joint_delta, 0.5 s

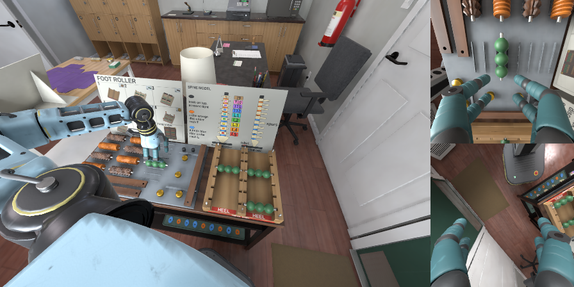R joints 122 84 -91 132 113 -110 -29, 316 -301 315, 0 0 -100, 16 99 0, 112, tips 19 -66 131, 19 66 131, -19 66 131, -19 -66 131. L joints 80 106 -96 124 -96 76 42, 310 444 101, 0 0 -100, 91 41 0, 37, tips 18 26 131, 19 -27 131, -19 -27 131, -19 26 131. Torso joints 665. Base. Head 33 49. Camera 117 43 602, 55 36 -75, 55 -84 0

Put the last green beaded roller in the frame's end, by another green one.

R500500500500499500500500 L473531457447489433422501t500500500i500500500m500500500r500500500 B500500500
